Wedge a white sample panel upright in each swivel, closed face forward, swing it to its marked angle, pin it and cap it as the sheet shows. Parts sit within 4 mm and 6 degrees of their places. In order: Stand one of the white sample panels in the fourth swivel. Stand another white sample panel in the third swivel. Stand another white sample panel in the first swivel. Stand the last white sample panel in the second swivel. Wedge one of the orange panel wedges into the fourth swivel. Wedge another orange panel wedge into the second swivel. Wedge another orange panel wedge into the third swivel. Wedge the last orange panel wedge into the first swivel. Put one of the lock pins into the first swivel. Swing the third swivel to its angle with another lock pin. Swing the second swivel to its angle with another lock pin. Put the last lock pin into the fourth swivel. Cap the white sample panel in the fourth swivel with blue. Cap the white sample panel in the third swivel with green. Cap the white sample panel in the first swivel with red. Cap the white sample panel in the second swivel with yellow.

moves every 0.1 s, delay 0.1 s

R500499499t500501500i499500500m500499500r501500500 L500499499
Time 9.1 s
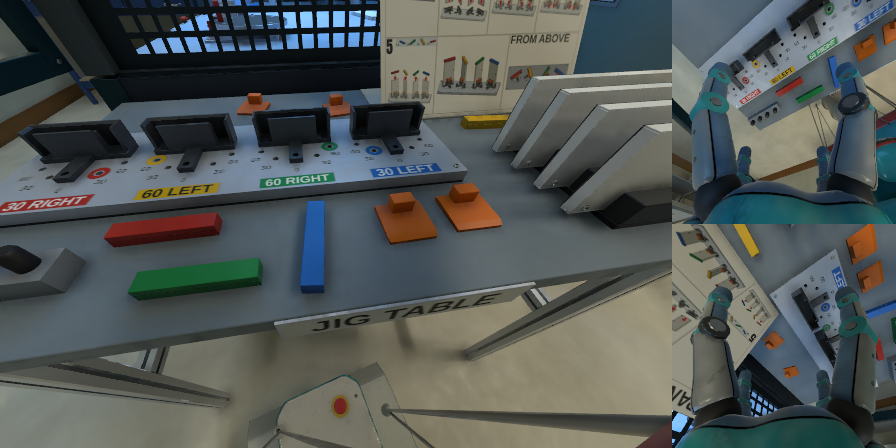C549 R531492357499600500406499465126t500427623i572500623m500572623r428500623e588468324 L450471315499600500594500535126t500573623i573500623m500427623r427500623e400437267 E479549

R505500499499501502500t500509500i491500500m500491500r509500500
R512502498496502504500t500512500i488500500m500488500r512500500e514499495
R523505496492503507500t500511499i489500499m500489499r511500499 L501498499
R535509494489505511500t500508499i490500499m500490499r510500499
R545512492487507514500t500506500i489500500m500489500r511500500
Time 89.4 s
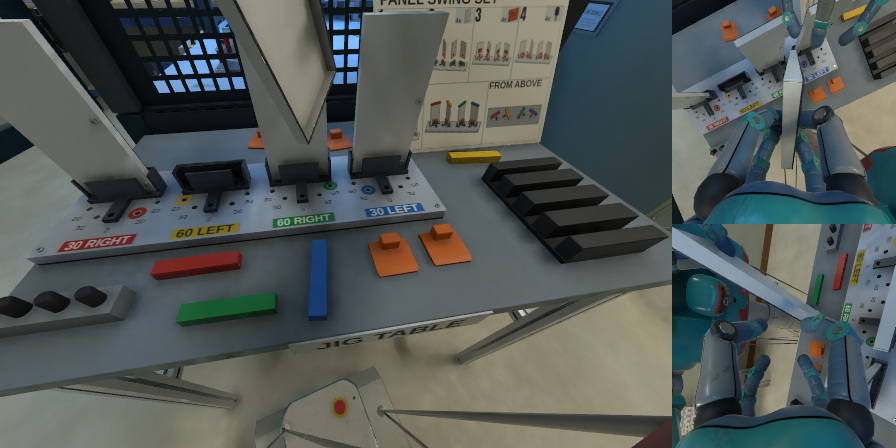C549 R500496324470561427535578551052t500468623i532500623m500533623r467500623e576473326 L476484303512592537582470549002t500510620i506500622m500495623r491500622e399442267 E479549

R513515490512473517500e502507499 L480509509484470498500t499493496i469496471m498534468r530495475
R513517490512473517500 L480509511486469498500t499493496i469496471m498534468r530495475
R513517490511473517500 L480508514487469498500t499493497i469496471m498534468r530495476
R513518491510472517500 L479508517490468498500t499494497i469496471m498534468r530495476
R513517491509472517500e506506498 L478508521492466498500t499494497i469496471m498534468r530495476
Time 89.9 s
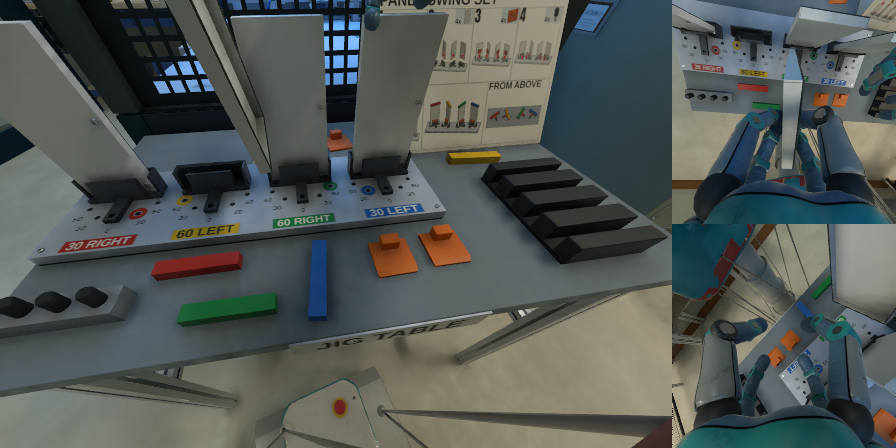C549 R507506320486570430479567571052t500468623i532500623m500533623r467500623e578479325 L464490309501599515539485591002t500510621i506500622m500495623r491500622e400444268 E479549

R513518491508471517500e508501498 L477508524494466498500t499494497i469496471m498534468r530495476
R514519492508471517500e507503498 L478508525496466499500t499494497i469496471m498534467r530495475
R514519493508471517500e508501498 L477508525497466499500t499494497i469495471m498534467r530495475
R514519493507471516500e508501498 L477508525498466498500t499494497i469495471m498534467r530495475
R513519493506471516500e508506497 L477508525498466498500t499494497i469495471m498534467r530495475
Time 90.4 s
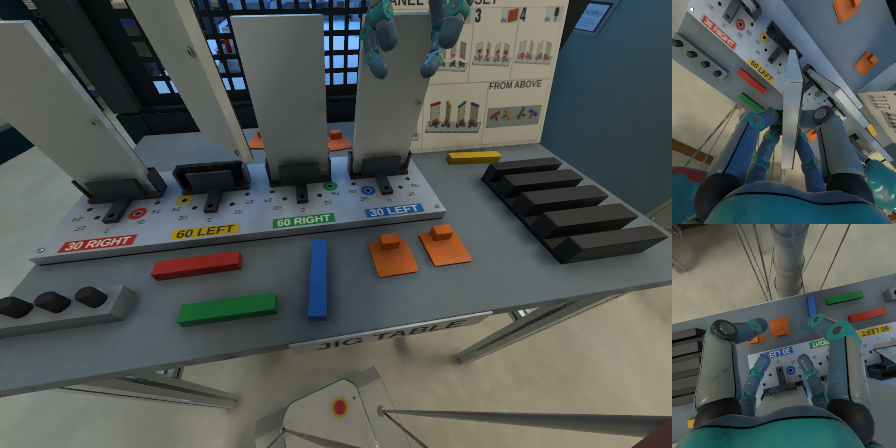C549 R514516316497577437430544557052t500468623i532500623m500533623r467500623e582480324 L453495322498600507482493598002t500510620i506500622m500495623r491500622e400447269 E479549

R513519494505471516500e509509496 L478509524498466498500t499495497i469495471m498534467r530495475
R514519494505470516500e510501497 L481510521498467499500t499495498i469495471m498534467r530495475
R514519493505470516500e510500497 L484510517498469499500t499495498i469495471m498534467r530495475
R513518493504470515500 L489509510498476499500t499495498i469495471m498534467r530495475
R513518493503469515500 L494508505498483499500t499495498i469495471m498534467r530494475
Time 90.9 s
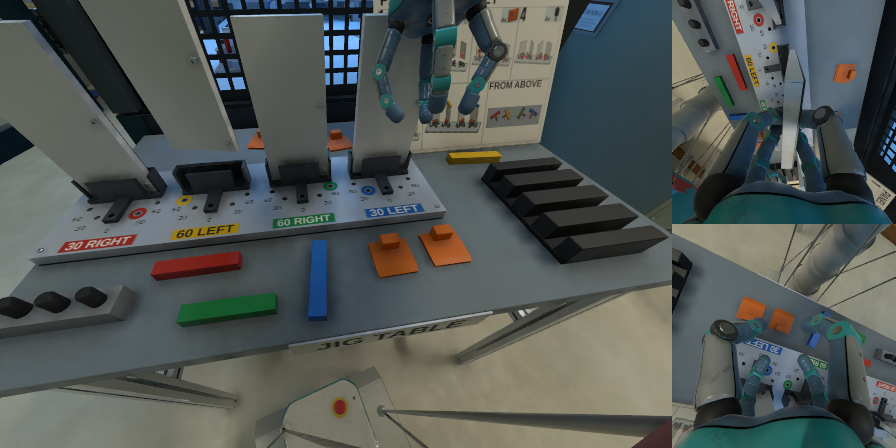C549 R522529313507584447401512506052t500468623i532500623m500533623r467500623e588483322 L442501334499600501426499568002t500510621i506500622m500495623r491500622e404452272 E479549

R513517494503469515500 L499504501498490499500t499495497i469495471m498534466r530494475
R513518494503469515500 L501502500499495500500t499493496i471500475m498535465r531493474
R513518494502469514500 L501500499t499493496m498535465r531493473
R513517493502469514500 Lt499494497m498535465r531493474
R512517493502469514500 L500498499500500500500t499494497m498535465r531493473
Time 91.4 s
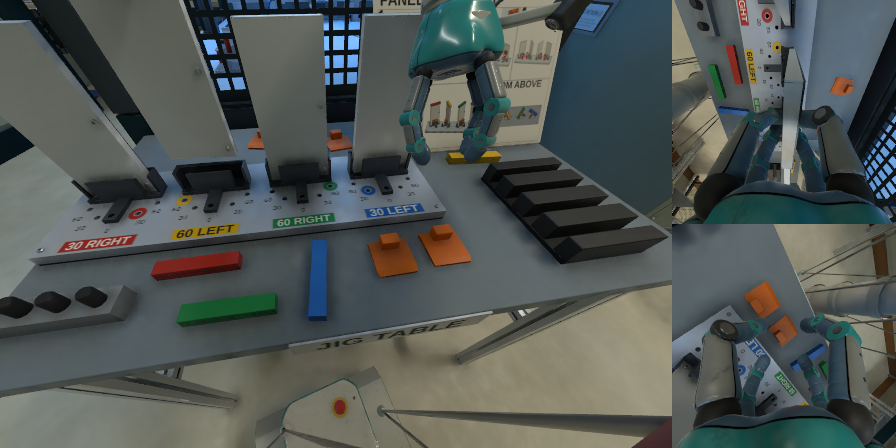C549 R528539310511590457414486450052t500468623i532500623m500533623r467500623e593488319 L442504334500600499420500560002t500510621i506500622m500495623r491500622e405453273 E479549

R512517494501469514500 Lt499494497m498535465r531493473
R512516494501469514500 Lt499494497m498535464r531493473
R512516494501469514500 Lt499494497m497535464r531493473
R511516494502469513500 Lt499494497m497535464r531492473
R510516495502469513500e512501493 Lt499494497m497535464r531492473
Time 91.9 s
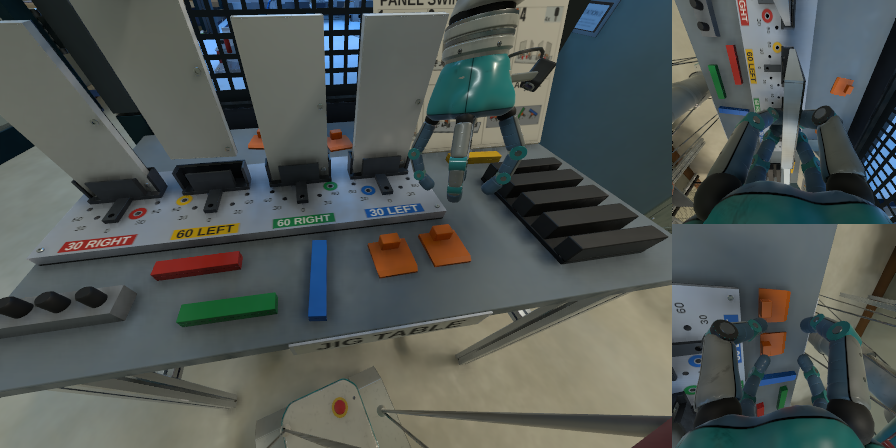C549 R535549308509594466461472412052t500468623i532500623m500533623r467500623e600492314 L442504334500600499420501560002t500510621i506500622m500495623r491500622e405453273 E479549

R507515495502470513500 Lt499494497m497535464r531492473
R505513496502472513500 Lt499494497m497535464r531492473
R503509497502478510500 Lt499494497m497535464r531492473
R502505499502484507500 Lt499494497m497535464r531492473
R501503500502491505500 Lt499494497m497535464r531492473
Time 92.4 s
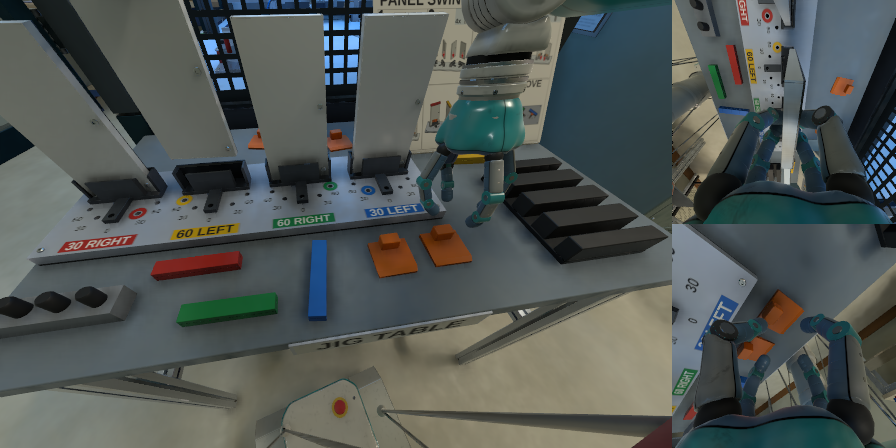C549 R537555307504596473510473404052t500468623i532500623m500533623r467500623e605492311 L442504334500600499420500560002t500510621i506500622m500495623r491500622e405453273 E479549

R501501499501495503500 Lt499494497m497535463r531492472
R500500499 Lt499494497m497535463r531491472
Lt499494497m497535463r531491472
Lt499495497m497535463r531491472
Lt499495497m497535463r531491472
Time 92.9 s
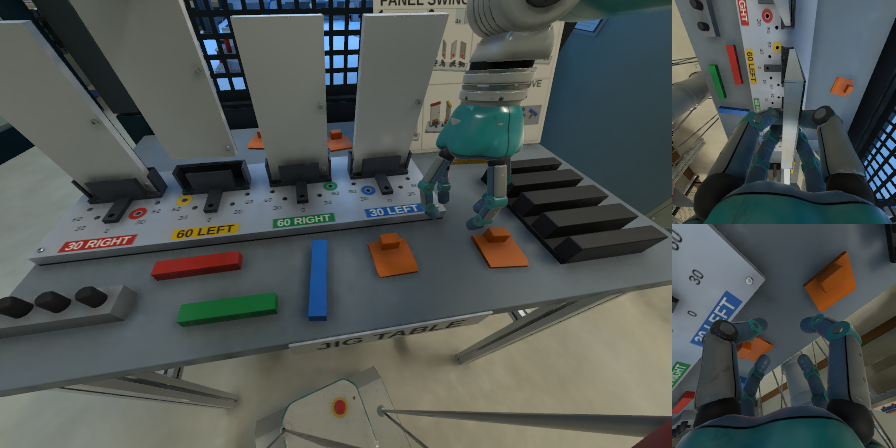C549 R537556307503597474515474404052t500468623i532500623m500533623r467500623e606492311 L442504334500600499420500560002t500510621i506500622m500495623r491500622e405453273 E479549

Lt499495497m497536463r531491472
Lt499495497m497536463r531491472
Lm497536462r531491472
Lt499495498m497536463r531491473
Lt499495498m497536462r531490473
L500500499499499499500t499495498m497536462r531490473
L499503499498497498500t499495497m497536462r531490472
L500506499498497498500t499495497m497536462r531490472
